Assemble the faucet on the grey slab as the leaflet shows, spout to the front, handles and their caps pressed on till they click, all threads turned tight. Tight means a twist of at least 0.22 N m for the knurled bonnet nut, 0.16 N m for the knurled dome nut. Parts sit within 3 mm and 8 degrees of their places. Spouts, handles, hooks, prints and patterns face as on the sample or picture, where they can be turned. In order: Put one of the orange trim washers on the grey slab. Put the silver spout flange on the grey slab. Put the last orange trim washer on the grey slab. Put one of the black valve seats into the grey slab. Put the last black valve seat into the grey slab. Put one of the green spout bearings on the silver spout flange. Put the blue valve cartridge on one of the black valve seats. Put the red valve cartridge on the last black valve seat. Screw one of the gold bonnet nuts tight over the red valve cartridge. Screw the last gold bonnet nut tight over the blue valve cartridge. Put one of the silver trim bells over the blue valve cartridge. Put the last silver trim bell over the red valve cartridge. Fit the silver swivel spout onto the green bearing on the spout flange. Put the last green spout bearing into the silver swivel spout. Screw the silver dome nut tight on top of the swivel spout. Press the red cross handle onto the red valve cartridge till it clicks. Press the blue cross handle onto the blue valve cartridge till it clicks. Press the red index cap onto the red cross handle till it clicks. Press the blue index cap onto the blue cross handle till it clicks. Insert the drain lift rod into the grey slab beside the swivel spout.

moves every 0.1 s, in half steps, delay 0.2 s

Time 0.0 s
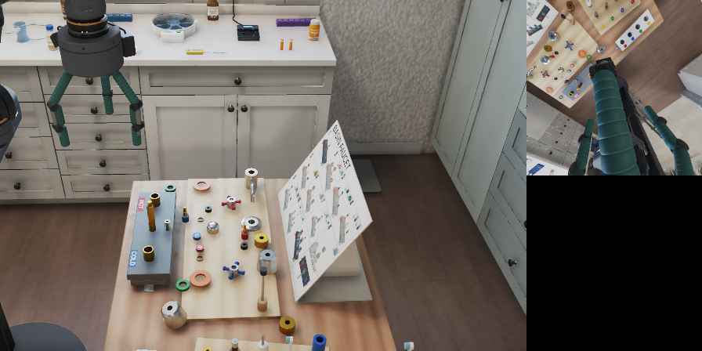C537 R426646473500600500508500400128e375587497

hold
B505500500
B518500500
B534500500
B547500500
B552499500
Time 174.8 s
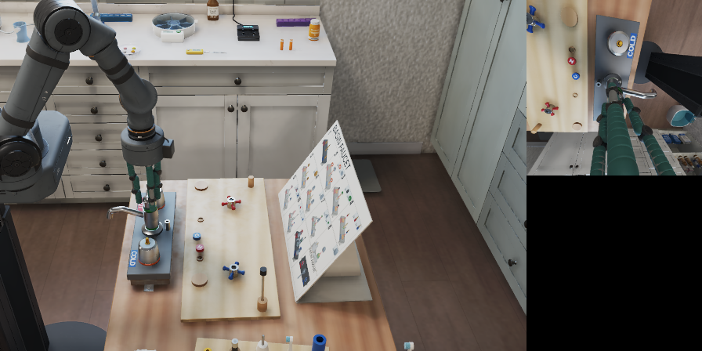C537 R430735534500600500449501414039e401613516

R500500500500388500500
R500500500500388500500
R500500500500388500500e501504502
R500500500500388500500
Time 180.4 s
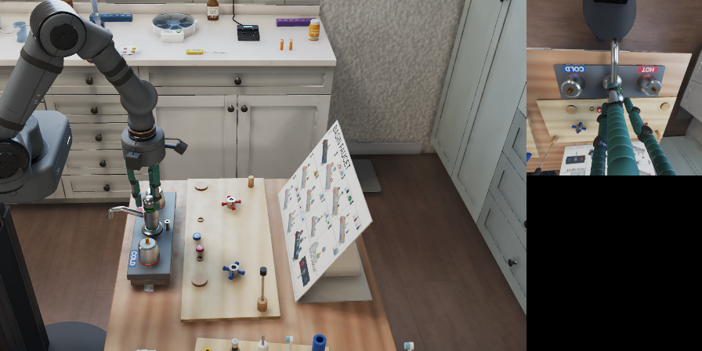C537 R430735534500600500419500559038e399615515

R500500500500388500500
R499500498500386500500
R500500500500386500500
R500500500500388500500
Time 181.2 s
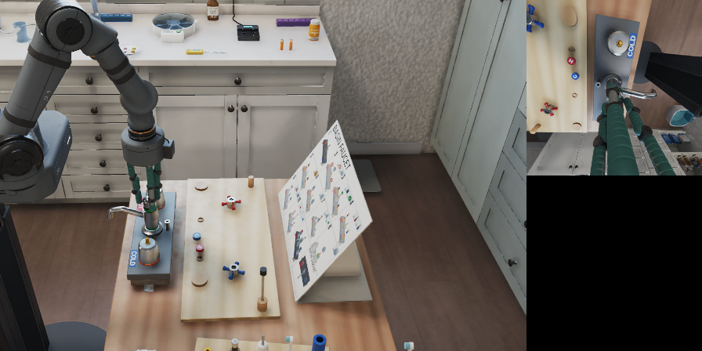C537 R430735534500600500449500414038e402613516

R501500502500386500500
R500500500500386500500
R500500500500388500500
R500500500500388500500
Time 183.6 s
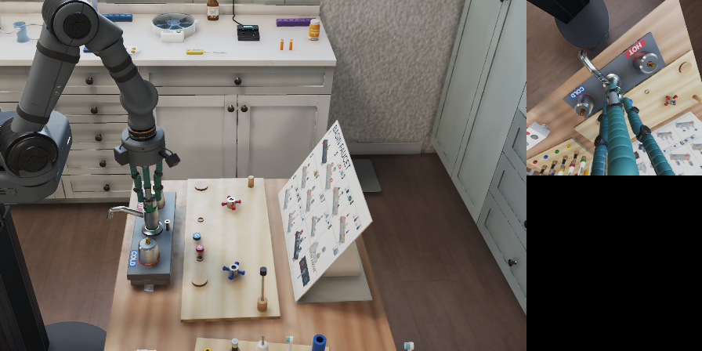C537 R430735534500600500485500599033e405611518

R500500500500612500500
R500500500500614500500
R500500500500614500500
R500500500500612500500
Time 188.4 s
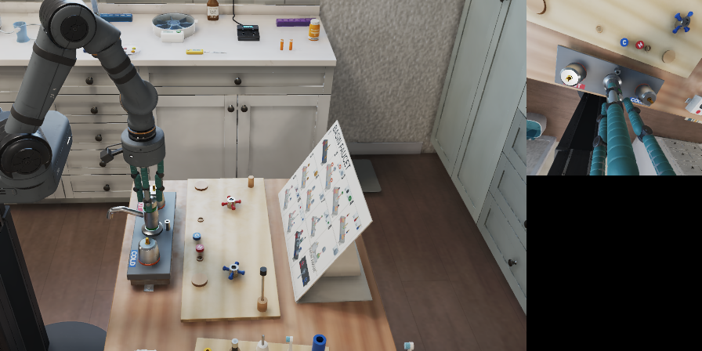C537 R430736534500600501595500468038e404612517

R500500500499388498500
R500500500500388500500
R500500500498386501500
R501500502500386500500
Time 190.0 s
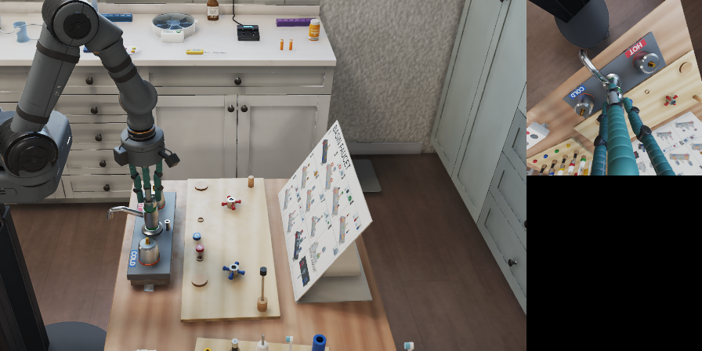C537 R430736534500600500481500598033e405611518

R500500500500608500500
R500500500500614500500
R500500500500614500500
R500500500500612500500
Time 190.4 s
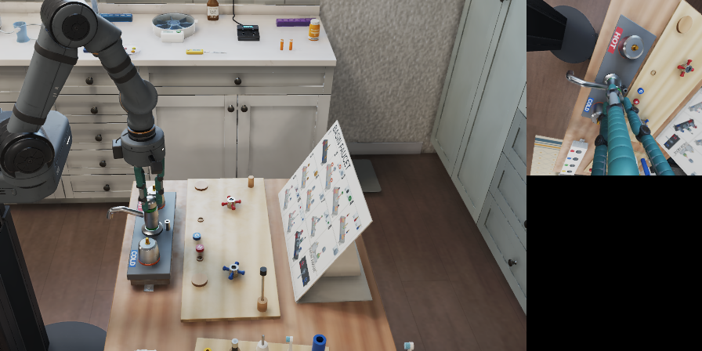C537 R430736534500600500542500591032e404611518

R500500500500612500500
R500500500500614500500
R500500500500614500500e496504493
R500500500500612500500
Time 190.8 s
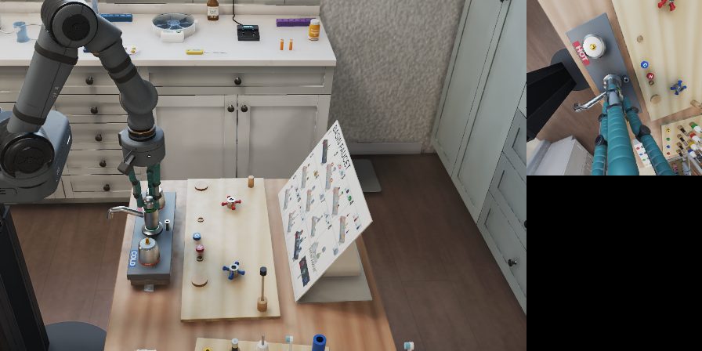C537 R430736534500600500595500530032e404611518

R500500500502612499500
R500500500500612500500
R500500500500614500500
R500500500502614499500
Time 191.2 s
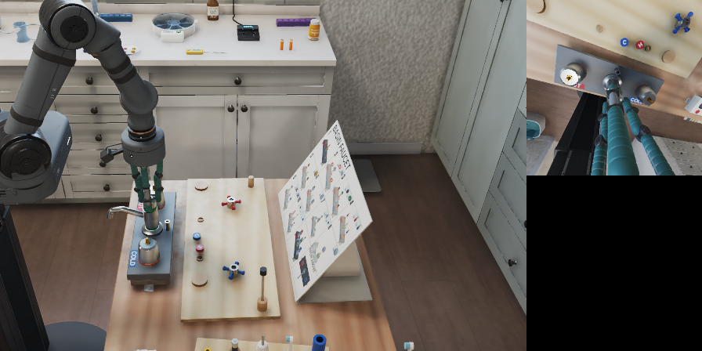C537 R430736534500600500586500449032e403612517

R500500500500612500500
R500500500500612500500e491504496
R500500500502614499500
R500500500500614500500
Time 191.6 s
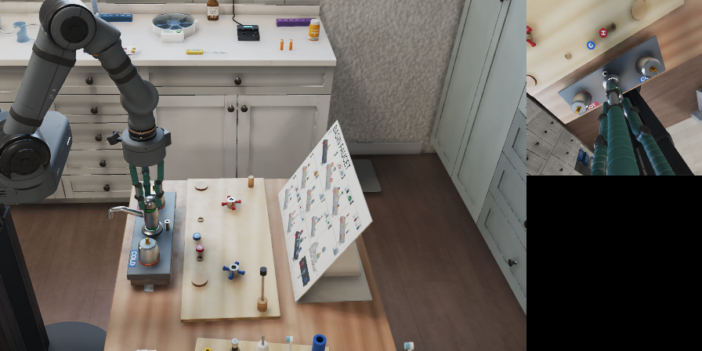C537 R430736534500600500520500402032e403612517

R500500500500612500500
R500500500500612500500
R500500500500612500500
R500500500500614500500e488508495
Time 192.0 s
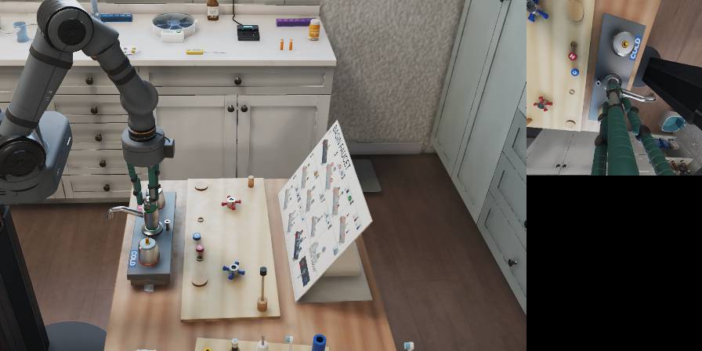C537 R430736534500600500441500419032e402613516

R500500500500614500500
R500500500499612498500
R500500500500612500500
R500500500500612500500
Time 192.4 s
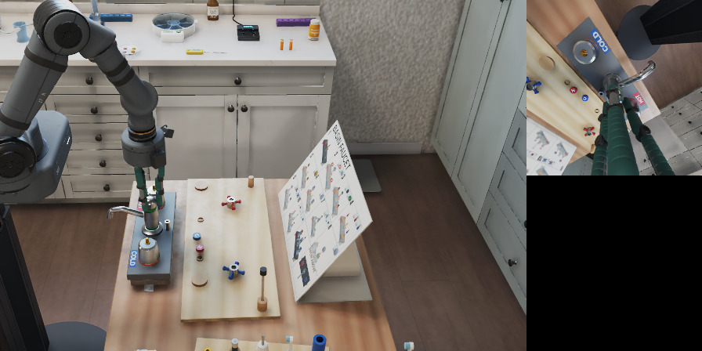C537 R430736534500600500401500490032e401614516

R500500500500612500500
R500500500500606500510
R500500500500572500507
R500500500500524500500
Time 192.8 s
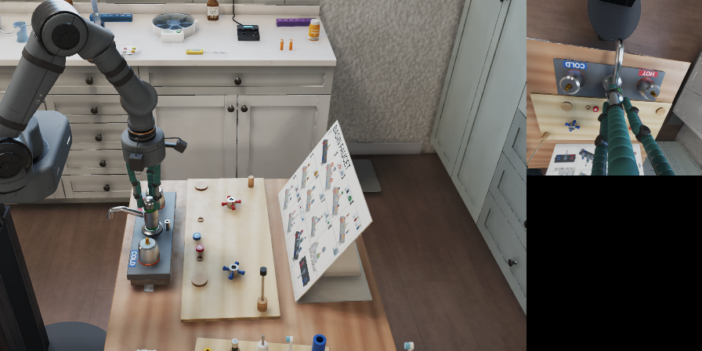C537 R430736534500600500425500566032e400615515

R500500500500466500500
R500500500500420500500
R500500500500398500500
R500500500500394500500
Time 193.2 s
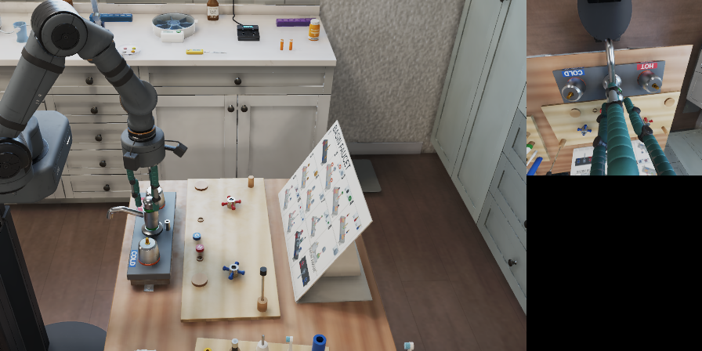C537 R430736534500600500427500568039e399615515

R500500500500396500500
R500500500500396500500
R500500500500394500500
R500500500500394500500
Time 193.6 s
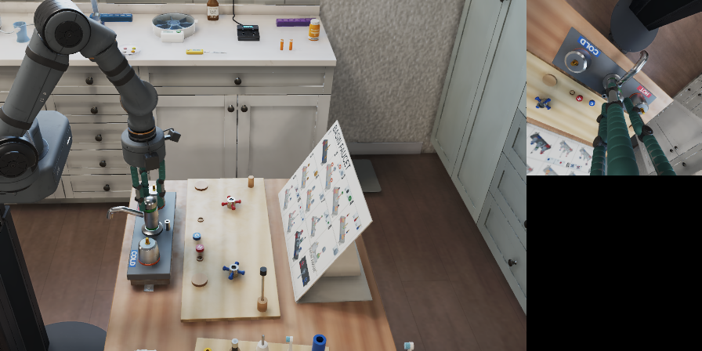C537 R430736534500600500400500498039e401614516

R500500500500396500500e497502499
R500500500499396498500
R499500498500396500500
R500500500500396500500
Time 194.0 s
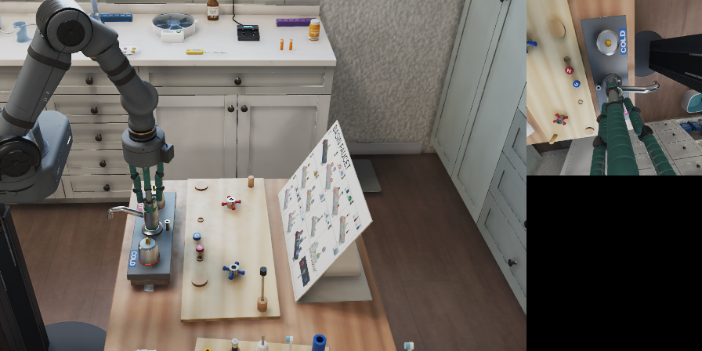C537 R430736534500600500431500428039e402614516

R503500501500396500500
R500500500500394500500
R497500499500394500500
R500500500500396500500
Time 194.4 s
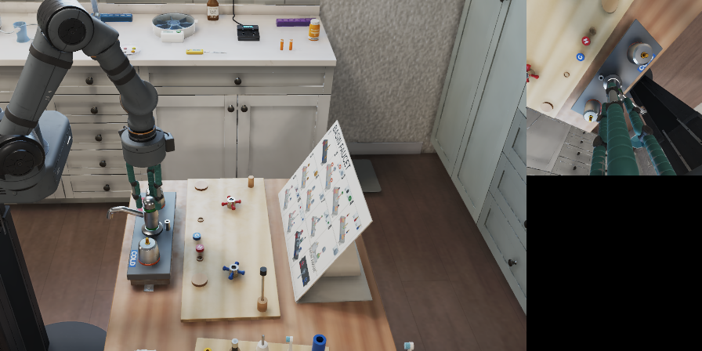C537 R430736534500600500501500400039e402613516

R501500502500396500500
R500500500498396501500
R500500500498394501500
R500500500500394500500
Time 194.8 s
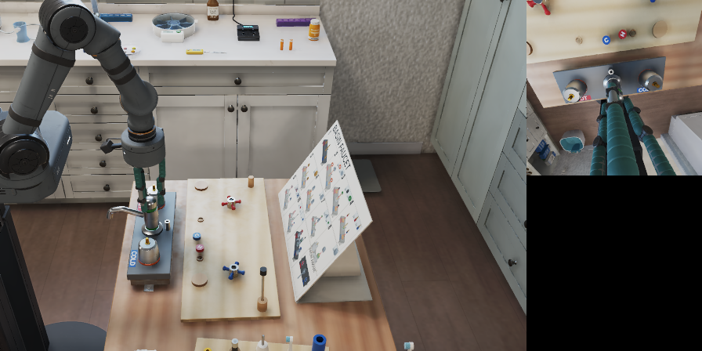C537 R430736534500600501571500429039e403612517

R500500500500396500500
R499500498500396500500
R500500500500396500500e499502498
R500500500500402500482
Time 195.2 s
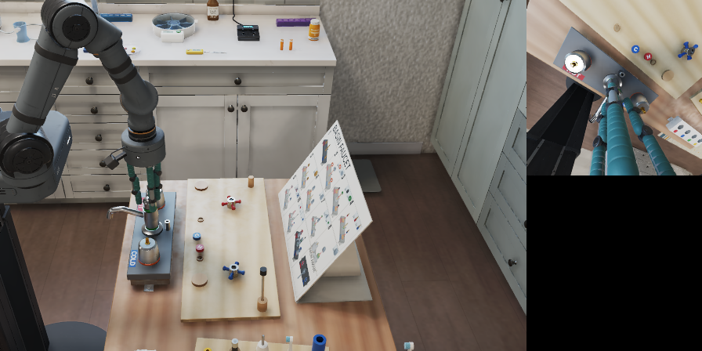C537 R430736534500600500600500499039e404612518

R500500500500434500500
R500500500500478500500
R500502500500534500500
R500502500500578500500
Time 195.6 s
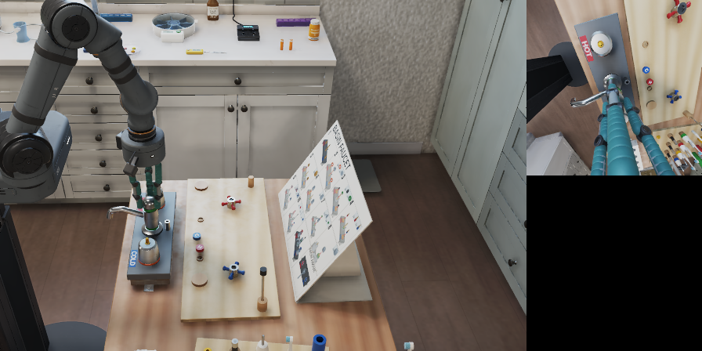C537 R430736534500600500584500554034e404612518

R500502500500600500500
R500502500500606500500
R500502500500604500500
R500502500500604500500e495504496
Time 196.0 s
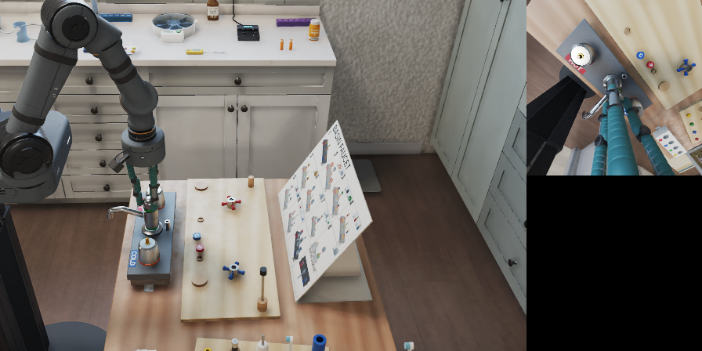C537 R430736534500600500600500501033e404612518

R500502500500604500500
R500502500500604500500
R500502500500604500500
R500502500500604500500
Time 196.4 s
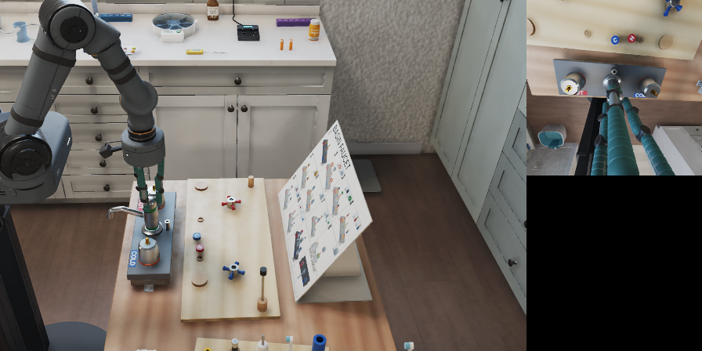C537 R430736534500600500572500431032e403612517

R500502500500604500500
R500502500500604500500
R500502500500604500500
R500502500500604500500
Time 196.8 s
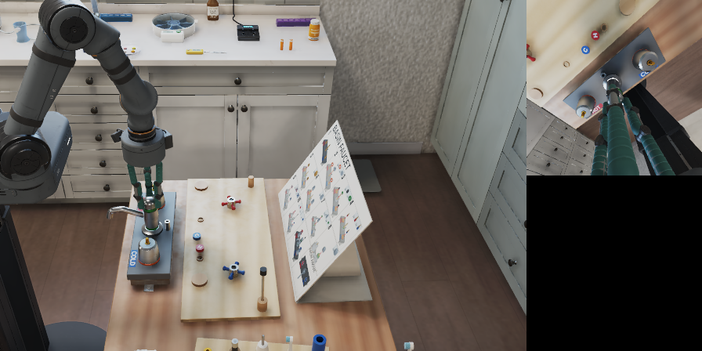C537 R430736534500600500504500400032e403612517

R500502500500604500500
R500502500500604500500
R500502500500604500500e485510494
R500502500500598500500
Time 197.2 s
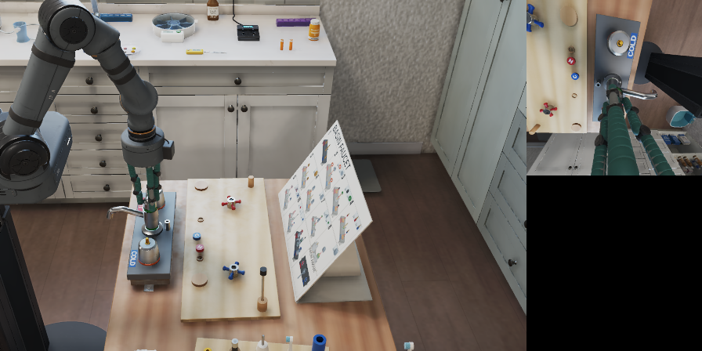C537 R430736534500600500434500425032e403613517

R500502500502564499500
hold
hold
hold
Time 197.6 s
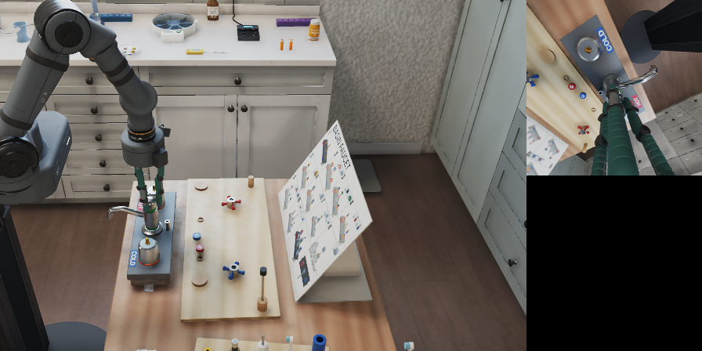C537 R430736534500600500404500471032e401614516

R500500500500502500510
hold
hold
hold
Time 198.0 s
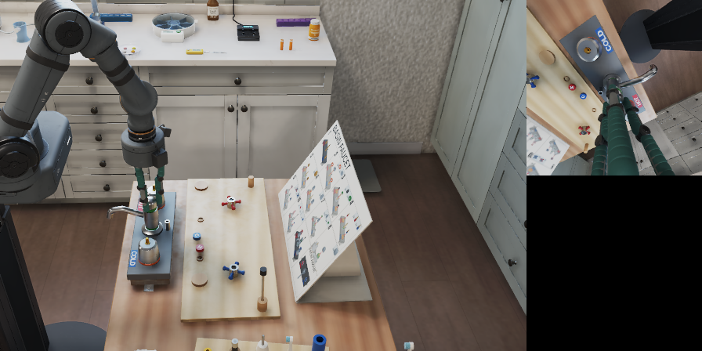C537 R430736534500600500404500472033e401614516

hold
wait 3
R500478500
R503456501
R510440506
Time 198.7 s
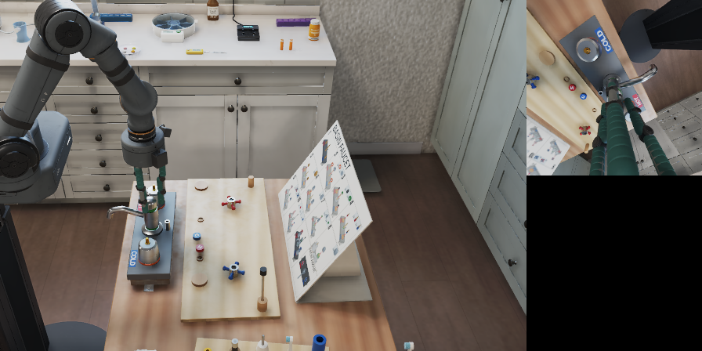C537 R430736534500600500404500472042e401614516

R517442514498498501496
R532464525498490501500
R549494535500480500500
R563524543500474500500
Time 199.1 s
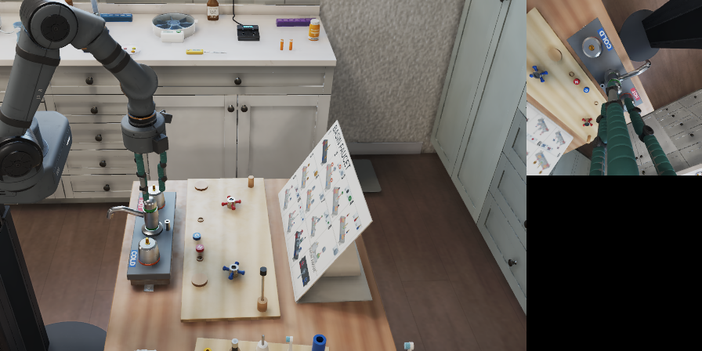C537 R432725535500600500404501472041e396610513

R571546550500472500500
R573554553500472500500
R573554553500474500500
R573554553501474497500
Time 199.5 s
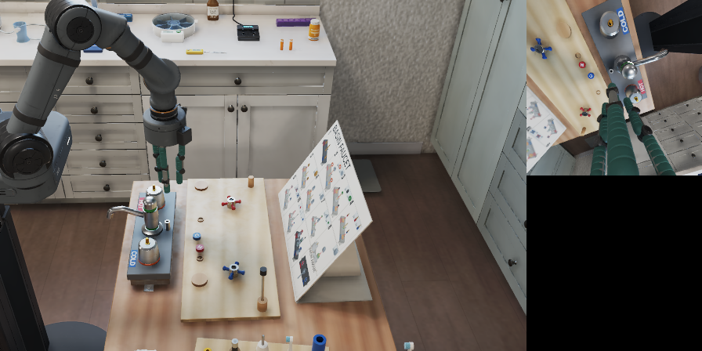C537 R444728544500600500410500456038e408614521

R573556553501474497500
R573554553501472497500
R575554552501472497500e558564543
R575554552501474497500
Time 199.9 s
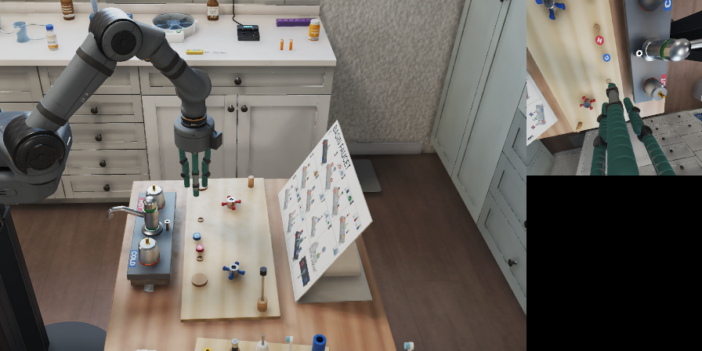C537 R459740555499600500421499439038e424626532

R569554551501474497500
R558546543501478497500
R545536532501484497500
R526522518503492496500
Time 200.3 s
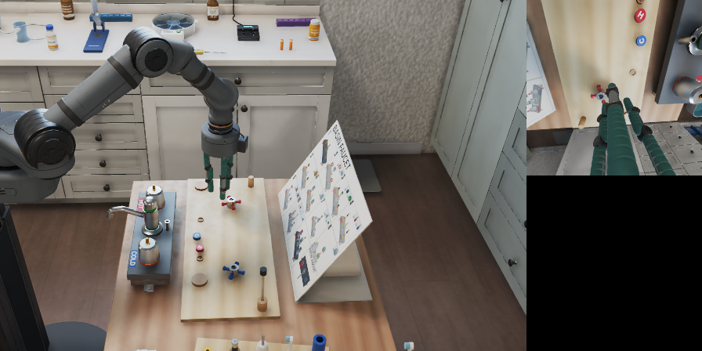C537 R474751566499600499434499425038e438640542

R510512506
R502504499
R500502500
hold
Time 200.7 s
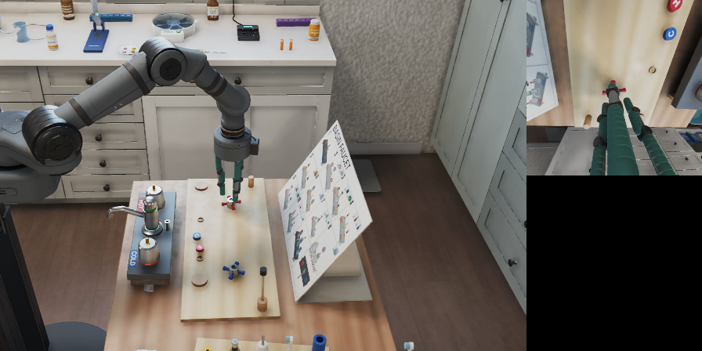C537 R481757571500600500440500420038e442646546

hold
hold
R498510501500498500500
R497520502500496500500
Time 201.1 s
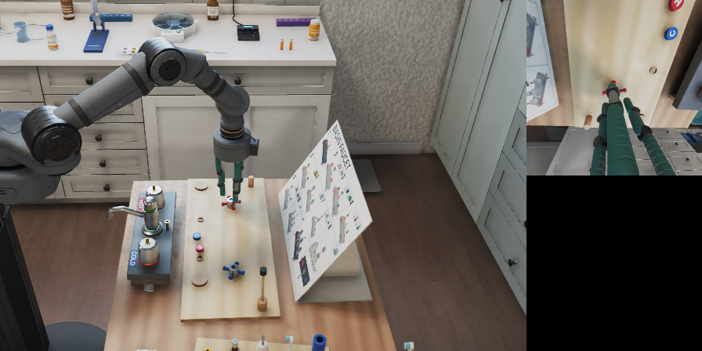C537 R481757571500600500440500420038e442646546

R497524504
R501520502
R500510500500498500500
R499504498500498500474
